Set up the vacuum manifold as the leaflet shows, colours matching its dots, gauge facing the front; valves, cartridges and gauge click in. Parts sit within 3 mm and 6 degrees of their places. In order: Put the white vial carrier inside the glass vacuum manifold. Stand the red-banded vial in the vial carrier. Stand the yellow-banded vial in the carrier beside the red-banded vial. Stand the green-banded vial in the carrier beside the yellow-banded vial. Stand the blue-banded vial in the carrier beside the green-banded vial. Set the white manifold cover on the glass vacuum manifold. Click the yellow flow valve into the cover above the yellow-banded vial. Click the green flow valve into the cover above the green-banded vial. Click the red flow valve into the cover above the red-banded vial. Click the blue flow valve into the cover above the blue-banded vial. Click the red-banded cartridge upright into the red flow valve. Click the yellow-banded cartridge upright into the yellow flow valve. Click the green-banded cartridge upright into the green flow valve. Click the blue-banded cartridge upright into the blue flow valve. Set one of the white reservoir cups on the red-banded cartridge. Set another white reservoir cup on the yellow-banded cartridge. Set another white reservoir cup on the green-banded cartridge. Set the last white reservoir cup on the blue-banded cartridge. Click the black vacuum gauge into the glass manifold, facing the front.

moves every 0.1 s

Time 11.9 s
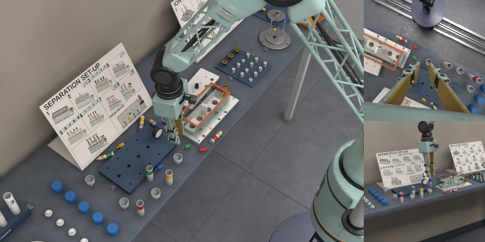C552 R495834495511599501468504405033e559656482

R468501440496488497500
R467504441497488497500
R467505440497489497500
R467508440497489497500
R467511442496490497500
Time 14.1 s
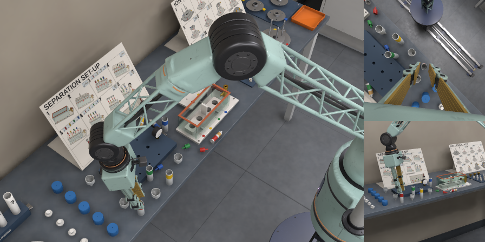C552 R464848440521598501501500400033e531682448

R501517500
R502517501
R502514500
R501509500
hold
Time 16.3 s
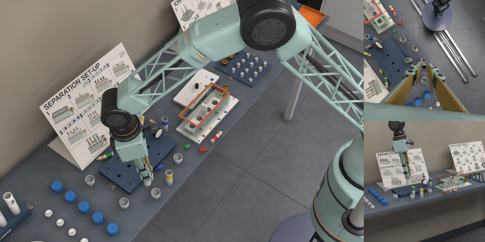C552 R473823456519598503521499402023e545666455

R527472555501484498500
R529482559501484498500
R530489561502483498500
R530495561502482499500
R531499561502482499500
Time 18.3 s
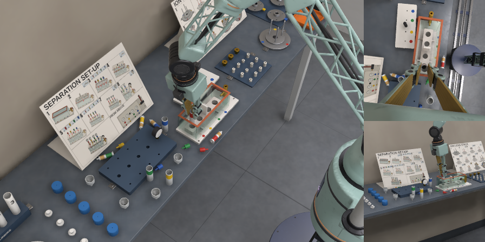C552 R511842531513598517579500439023e559659496

hold
R501501500
hold
hold
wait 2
R500499500
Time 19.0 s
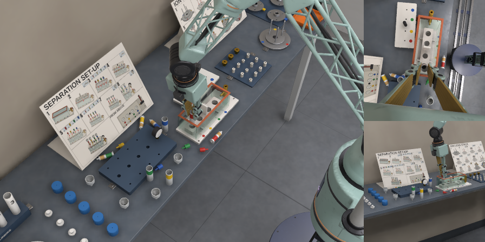C552 R511842531513598516579500439023e559659496

hold
hold
hold
R500505500500500499500
R500511501501500499500
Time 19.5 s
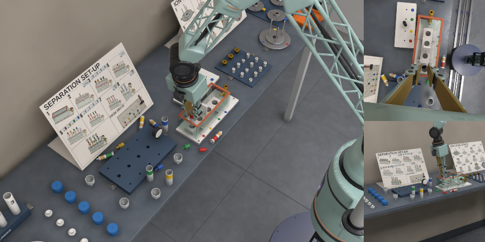C552 R511843531513598516579500439023e558660496

R500516501
R500516500
R500514499
R500511500
R500506500
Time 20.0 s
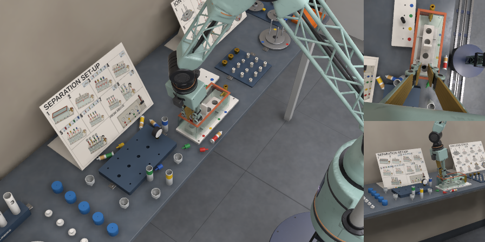C552 R511850532514597517579500439023e553664498

R500502500
hold
hold
R500500500500500500510
R500500500500500500506
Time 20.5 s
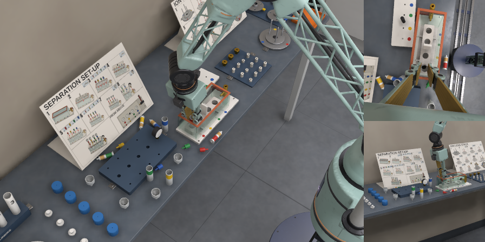C552 R511851532514598517579500439026e553664498

hold
hold
R499499500
R499492499
R499482498
R499472497500501500500
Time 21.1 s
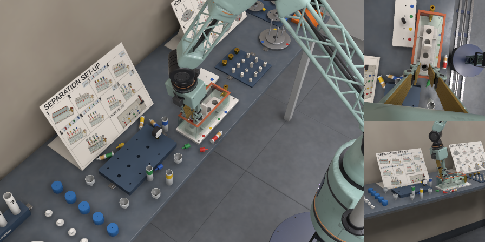C552 R511849531513598517579500439029e555662497

R497466495
R494468487500503499500
R490473476500505499500
R485483460500508499500
R481489448499510500500
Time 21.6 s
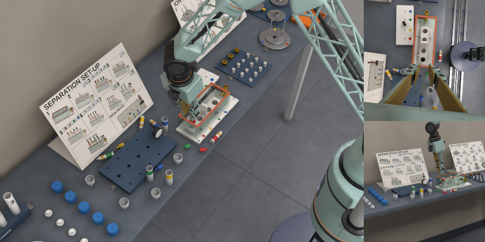C552 R507833522514598517575500433029e562655488

R478495438499512500500
R477499436499513500500
R476504434499513500500
R477509436498513500500
R479518442497512501500
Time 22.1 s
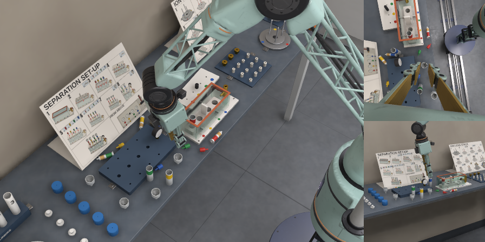C552 R495832489518597514558501419029e554658470

R483525452497510501500
R488528465498507501500
R490527475498505501500
R494522484498503501500
R496515490498502501500
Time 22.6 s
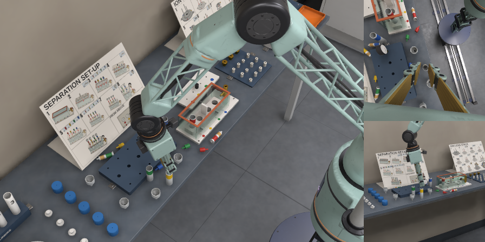C552 R489845472519598511548501412029e543668462

R499507495
hold
hold
hold
R500501500499500500504
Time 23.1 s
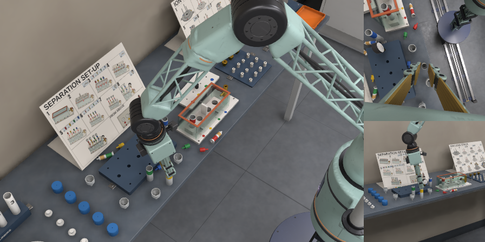C552 R488846471518598510547500412029e542668461

hold
R500501500
R500505500
R501510500
R502516501
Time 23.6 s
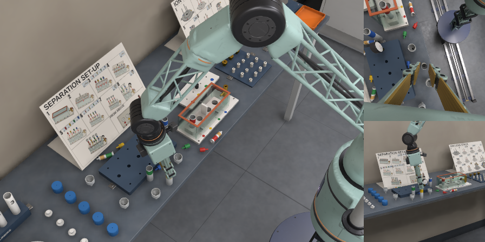C552 R488848471519598509547499412033e541670462

R502517501
R501514501
R500509500
hold
R500501500
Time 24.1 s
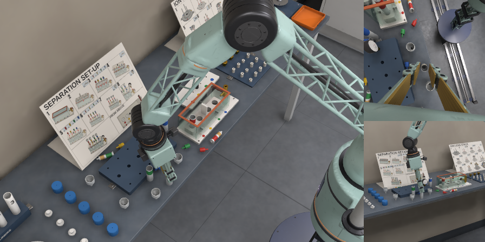C552 R489854471519598509547499412033e538673462

hold
hold
R500500500500501500487
hold
hold
hold
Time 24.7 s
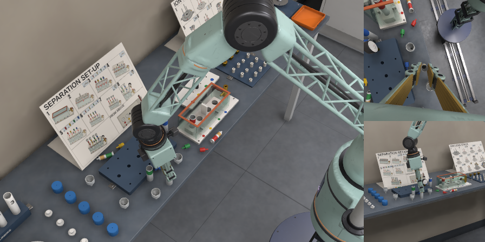C552 R489854471519598509547499412023e538673462

R500499500
R500492500
R500482500
R501469503500498501500
R503459507500497500500
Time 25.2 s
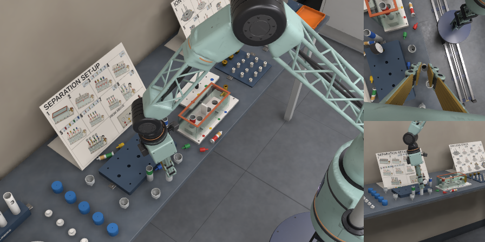C552 R489845472518598510548500412023e542668462

R507450517500495500500
R511448526500494499500
R516453536500493499500
R518461544501492499500
R522473553501491499500
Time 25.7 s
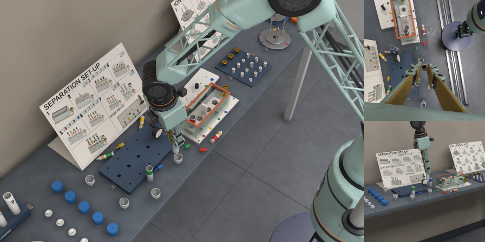C552 R496822488515598511559500419023e561653469

R524483558501490499500
R525492562501490498500
R526497563502490498500
R526501564502490499500
R526504562502490499500
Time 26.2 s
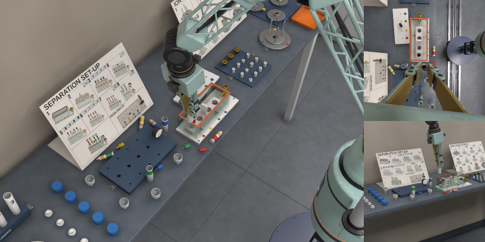C552 R510819520513598513572499431023e572647484

R524506557502492499500
R521510550502494499500
R516516539502495499500
R511522528503496499500
R505529514503497499500
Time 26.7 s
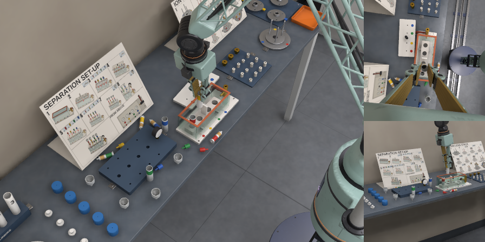C552 R518826540513598515578499438023e574649498

R503534505
R500535500
R500531499
R500523500
R500515500
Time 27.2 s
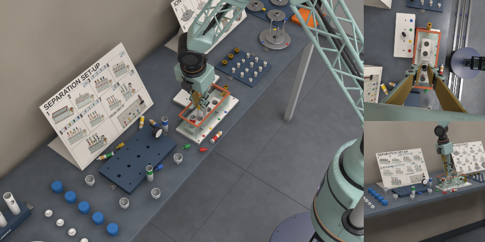C552 R518841541513598516579499439023e564657502

R500507500
R500503500
hold
hold
R500505500
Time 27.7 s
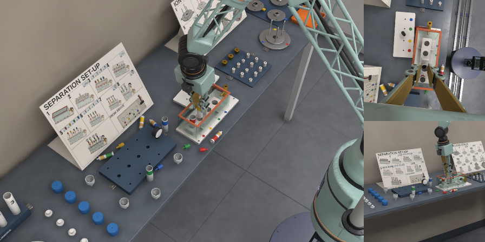C552 R518843541513598516579500439023e563658503

R500511500
R500515500
R500515500
R500513500
R500511500
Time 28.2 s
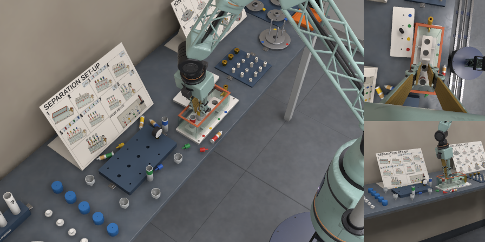C552 R518850541513598516579499439023e558662504

R501506500
hold
hold
R500500500
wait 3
R500500500500500500509
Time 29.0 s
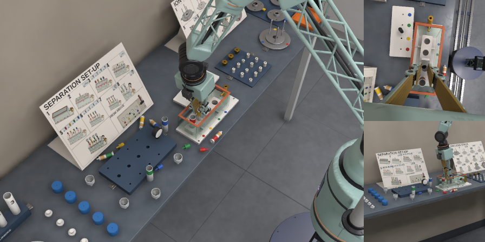C552 R519850541513598516579500439023e557663505

hold
hold
hold
R499497500
R499489499
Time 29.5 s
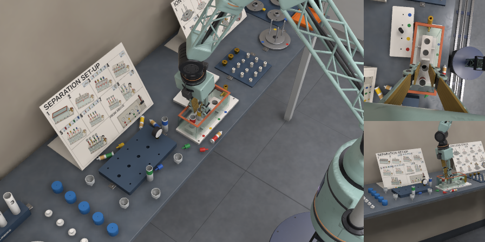C552 R518850541513598516579500439032e558663505

R498479498
R498470497
R495467494500501500500
R489470485500502500500
R481478473499503500500
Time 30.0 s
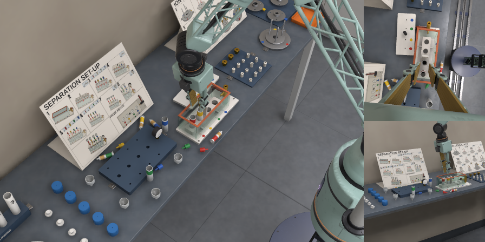C552 R515835536512598516578501437032e566655499

R471486460499504499500
R465491451500506499500
R461496444500507499500
R460498442499507500500
R459501442499508501500
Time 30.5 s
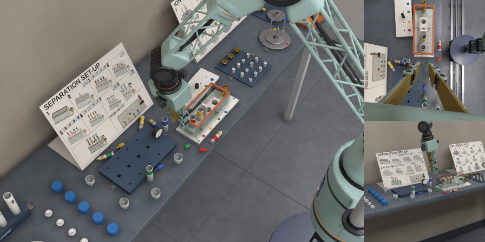C552 R496831510515598516570501429032e558657483

R459503442499508501500
R459508442498508501500
R461514446498507501500
R466522452498506501500
R472526461498504501500
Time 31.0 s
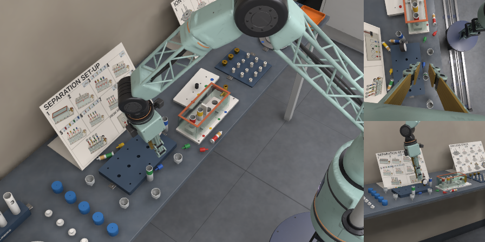C552 R479836485517597514562501421032e544667468

R478527470498503502500
R485523478498502502500
R490517486
R494511492499501502500
hold
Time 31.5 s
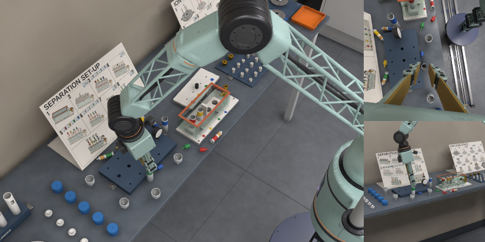C552 R471846475517598513558501419032e536676463

R499502499
R500500500
R500500500499500500500
hold
hold
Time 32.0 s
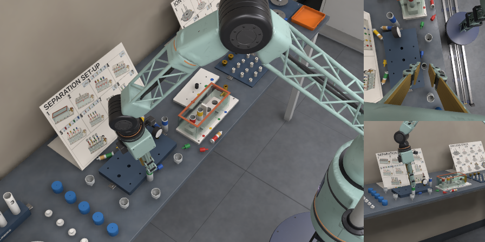C552 R471846475516598512558500419032e536676463

R501506500
R501511501
R501516501500500499500
R501516501
R501514500
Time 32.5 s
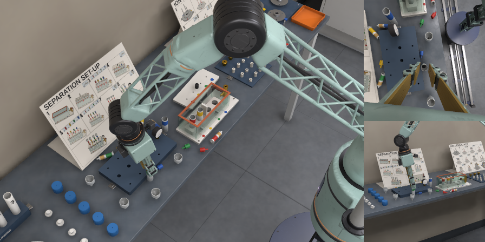C552 R471853475517598512558499419032e533679463

R501510501
hold
R500501500
hold
hold
R500500500500500500488
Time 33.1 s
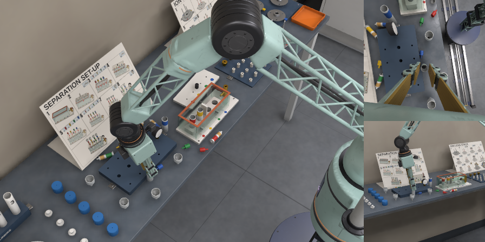C552 R471854475517598512558500419032e532680463

hold
hold
hold
R500498500
R500491500
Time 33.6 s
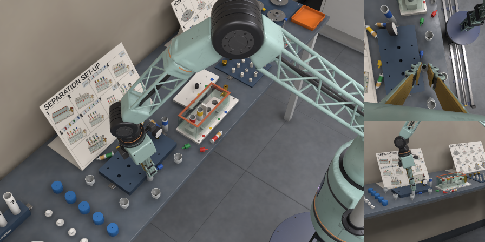C552 R471854475517598512558499419023e532680463

R500481500500500501500
R500471500
R502464502500499500500
R507458511500498499500
R515455521500497499500
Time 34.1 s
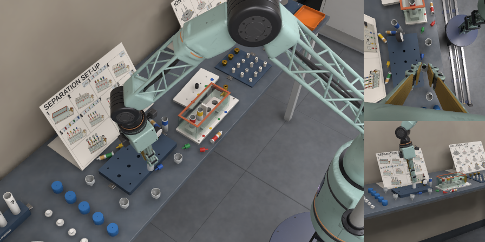C552 R473837478516598512560500420023e540671464

R523455533500497500500
R529458541500496499500
R535468549500495499500
R538478554501494498500
R541488557501494498500
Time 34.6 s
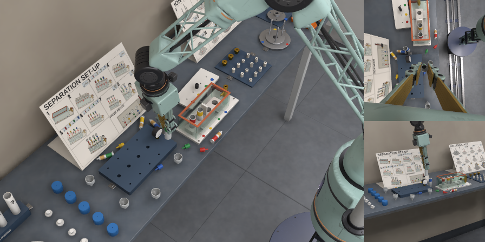C552 R488820498514598513566500425023e559654475

R540494558501494498500
R541498559501494498500
R541500559501494499500
R542502558502494499500
R542503558502494499500
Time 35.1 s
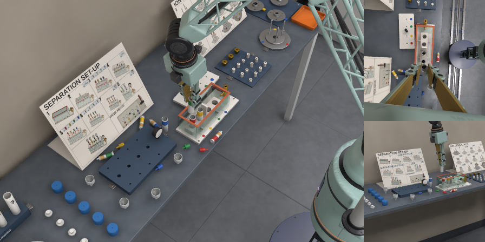C552 R509819528512598513574500433023e573648490

R539505555502495498500
R535508551502496498500
R529513541502496499500
R522519531502497499500
R513527518
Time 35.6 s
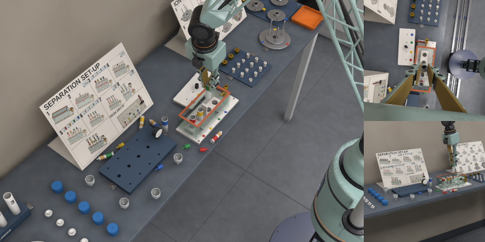C552 R527825552512598514579500439023e580647504

R504534508502499499500
R501537501
R499534499
R499526500
R500517500
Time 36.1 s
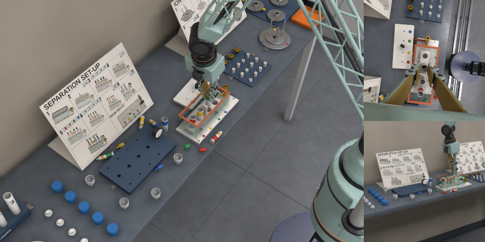C552 R527841553513598516579499439023e569656510

R500508500
hold
hold
hold
R501505500
R501511500
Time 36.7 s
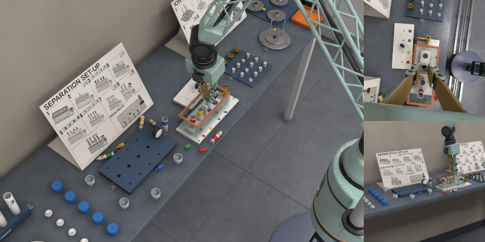C552 R528843553512598516579500439023e568657511

R501516500
R500516500
R500513500
R500510500
R500506500
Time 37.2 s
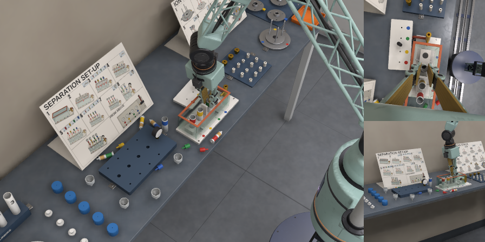C552 R528850553513598516579500439023e563662513

hold
hold
R500501500500500500510
hold
hold
hold
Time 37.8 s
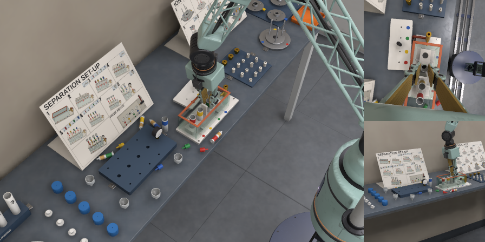C552 R528851553512598516579500439032e563662514

hold
hold
R499495500
R499486499
R498475498
